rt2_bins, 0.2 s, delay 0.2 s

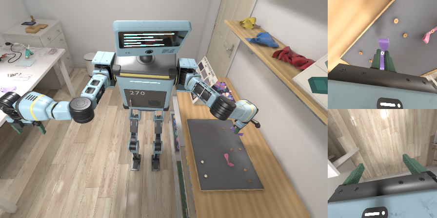R 376 -580 226, 0 0 -100, 0 100 0, 110. L 216 639 105, 0 -1 -100, 62 -78 1, 11. Base. Camera 929 58 969, -72 6 -69, 1 100 8

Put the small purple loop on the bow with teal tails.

0 128 128 128 128 128 128 0 93 138 128 128 128 144 254 128 128 128
